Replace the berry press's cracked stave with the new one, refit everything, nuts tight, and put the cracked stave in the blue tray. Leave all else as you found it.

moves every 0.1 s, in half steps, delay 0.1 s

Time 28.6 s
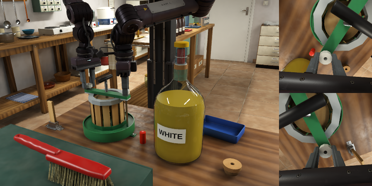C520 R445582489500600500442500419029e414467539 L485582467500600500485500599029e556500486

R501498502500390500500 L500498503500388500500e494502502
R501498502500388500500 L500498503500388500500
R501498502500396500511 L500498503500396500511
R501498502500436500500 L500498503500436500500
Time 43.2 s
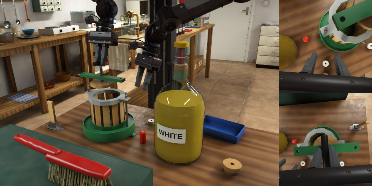C520 R458557483484594470412500547015e409473546 L496580476471594483447499585042e589489483

R420482587e435468591 L408482461
R425508586 L442504473
R427532582 L477522490
R432554576 L499520498498500501500
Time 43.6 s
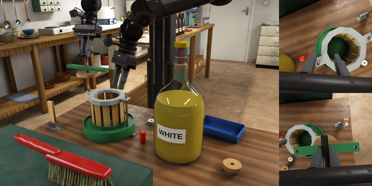C520 R440554501485594469412501547015e394466566 L476576467471594483447499585042e570491479

R440570567 L503506500
R454586552
R468600537
R483610520
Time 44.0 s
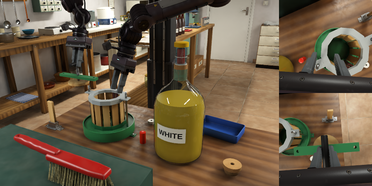C520 R426569516484594469412501547015e390468587 L476579467471594482447500585042e569492479

R496612508
R503600500
R507580500
R507552500
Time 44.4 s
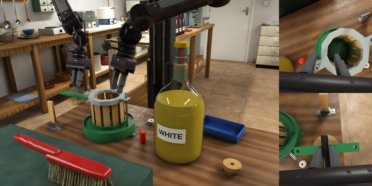C520 R423594518484594470412500547015e393478584 L475579467471594482447500585042e569492479

R506526501
R503508500
hold
hold
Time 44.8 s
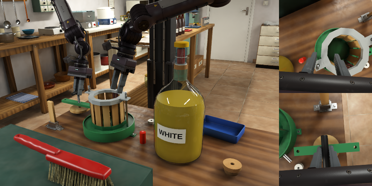C520 R424602519484594470412500547015e396483581 L475579467471594482447500585042e570492479

hold
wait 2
R504496502 L504498499
hold
R503496500
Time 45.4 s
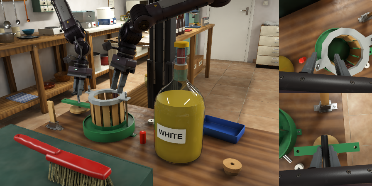C520 R424602518484594470412500547015e396483581 L476579467471594482447500585042e570492479

hold
hold
L500510500
L496522498
R501508502 L492534496
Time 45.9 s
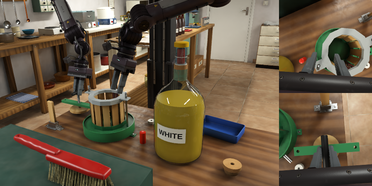C520 R424602518484594470412500547015e396483581 L476580466471594482447500585042e569492480

R501520502 L490540493
R504522502 L491536494
R504514502 L495524496
R502504503 L500510500
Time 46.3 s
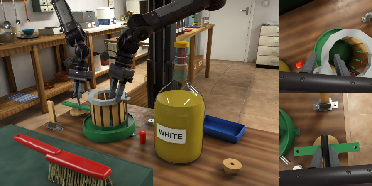C520 R424606518484594470412500547015e397485580 L473588465471594482447500585042e565495481

hold
R503498500
R503500500500500500531 L503498500500500500467
hold
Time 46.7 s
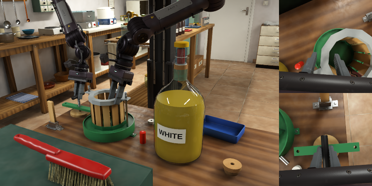C520 R424607518484594470412500547015e397485580 L473590465471594482447500585042e565496482

hold
hold
hold
hold
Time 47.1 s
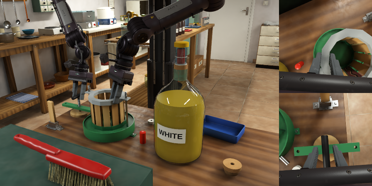C520 R424607518484594470412500547042e398486579 L473590464471594482447500585018e564496482

hold
hold
L501498502
R501496502 L501496502
R505480506 L501484502
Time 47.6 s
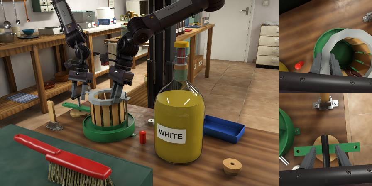C520 R424607518484594470412500547046e397486579 L473590465471594482447500585018e564496482

R506460511500502500500 L501470502
R502440509500514493500e480468520 L501460502
R494430499498528481495e479464526 L504454505
R473446468499554466500e488478514 L508448511
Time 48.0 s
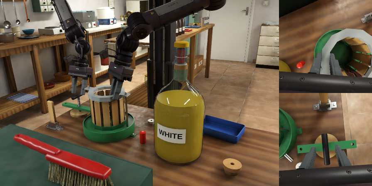C520 R424599519485594470414502551046e395481583 L473585465471594482447500585018e566494481

R453470440501578452492e500496493 L516448525
R443482428508590447500 L537462552
R444482425512592446500 L558482581e555496506
R447478425517592450500 L569506599e558502514
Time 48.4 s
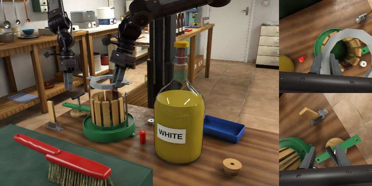C520 R413591506505597476465524590046e394480581 L478574473471594482447500585018e575492480

R449478428521588452500 L566522595e552508519
R460486440523574460494e536508408 L553538578e538510521
R468496451522560469500e541498402 L539550558e527510520
R473500458518550477500e550498403 L535558554e518512517
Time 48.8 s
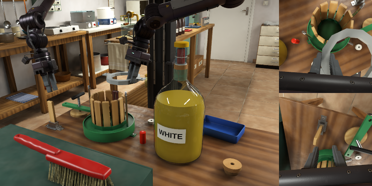C520 R404588493524595482524512596032e399482568 L490579490471594482447500585018e583493484

R487512472510528487500e547508430 L540572557e516514518
R503522490e538516457 L543584560e507520520
R507518502 L536598551e490528520
R504504505 L522602533e474534522
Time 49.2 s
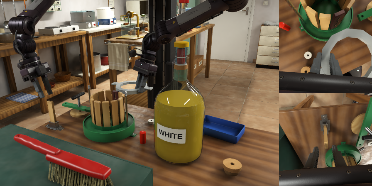C520 R401591486531594484547499589032e407483554 L498595502472594482447500585018e586497488

L509596516e466536521
L502582506e466532521
L501552502e475522514
L501526502
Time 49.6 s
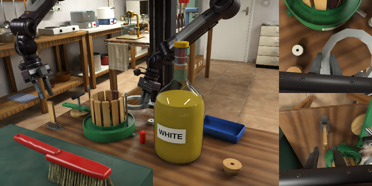C520 R401591486531594484546500589032e408483553 L501617506471594482447500585018e579505493

L501508502
hold
hold
hold
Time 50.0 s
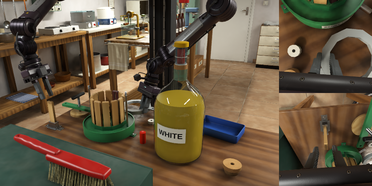C520 R401591486531594484546500589032e408483554 L501620506471594482447500585018e578506494

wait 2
R504498505
L501498502501500502500
hold
R504496505
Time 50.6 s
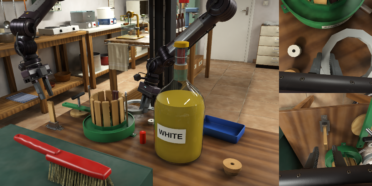C520 R401592486531594484546500589032e408484554 L501620506471594482447500585018e578506494

hold
hold
L501506502
L501520502
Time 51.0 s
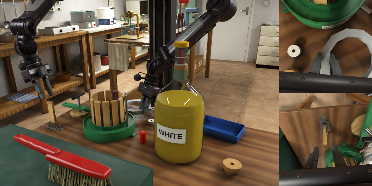C520 R401592486530594484546500589032e408483554 L501620506471594482447500585018e578506494

L502524503
L502518503500500503524
L500510500498500501500
L501504502500500500500
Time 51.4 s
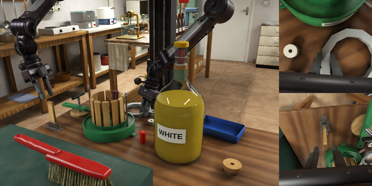C520 R401592486531594484546500589032e408483554 L501625506470594482447500585018e576508495

hold
hold
hold
hold
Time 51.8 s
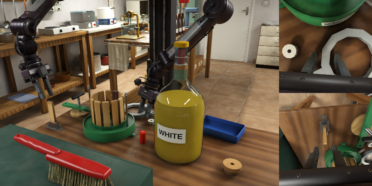C520 R401592486531594484546500589032e408483554 L501626506471594482447500585042e576508496

L501498502
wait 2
L507482502
L512462506
L517436510e533470478
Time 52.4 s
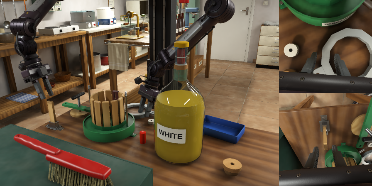C520 R401592486531594484546500589032e408483554 L502622507471594482447500585042e579507495

L514414509500504500497e540458473
L496400498500518497500e530454467
L472396483501536494500e511454462
L449404468501554494500e484456455
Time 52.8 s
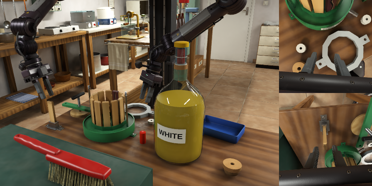C520 R402591486531594484546500589032e408483554 L502604507470594485455500589040e585499490

R500498503500502500500 L433414460502568493495
L424428455502578496500
R502500503 L417444452503584500500
R507508502 L418468454502582503500
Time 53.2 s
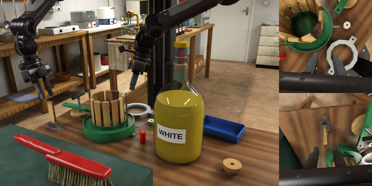C520 R401592486530594484547500588032e408483554 L487587498469595502507500600034e578490480

R510516500 L427492462502570506500e412478479
R514526499 L452518483501542504500
R518534497 L476536501500514503497
R517528500 L490540510
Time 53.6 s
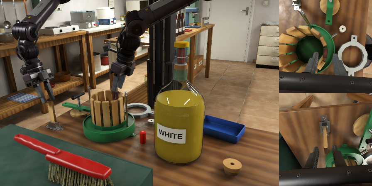C520 R403597486531594484547500588032e412486551 L473587491471594517548499588034e561486475

R513516500498502501468 L493530508500498500466
R508506504 L496516505
hold
hold
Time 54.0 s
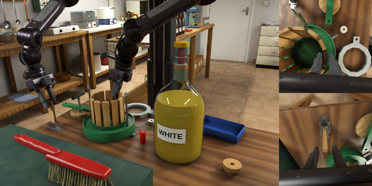C520 R404601485530594483548500588032e419490547 L471593493470594517547499588010e557490478

hold
hold
L503500500
hold
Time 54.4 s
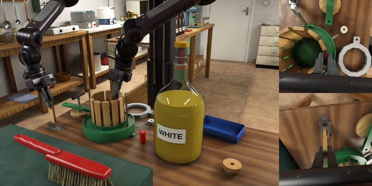C520 R404601485530594483548500588009e419490547 L471593493470594516547499588009e557490478

hold
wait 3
R508494507
hold
R505494506
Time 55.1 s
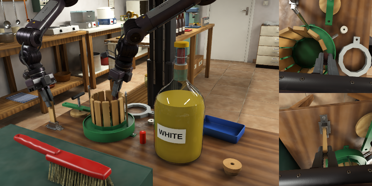C520 R404601485530594483548500588009e418489547 L471593492470594517547499588009e557490478

hold
hold
R506478505 L503484500
R506458505 L504470505
R505438506 L510464520
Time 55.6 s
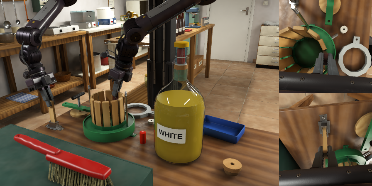C520 R404600485530594483548500588009e415488549 L472592492471594516547499588009e558490477

R513432510 L525468534
R548450527 L559478526496502495500
R587472543e469508568 L593484508492504489500e550476487
R610488553 L616486485488504484500e560464487
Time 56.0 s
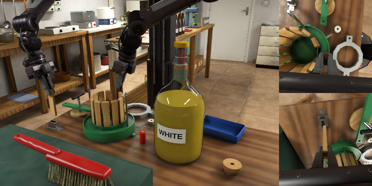C520 R408587487530594483548500588009e403483562 L478586497472595515547500588009e565487476

R617494553500498500500 L626484468487504482500e564462492
R622500546 L629484459487506480500e568462497
R626500538 L629484459486506478500e564464502
R628500527 L626484458486506478500e562464506
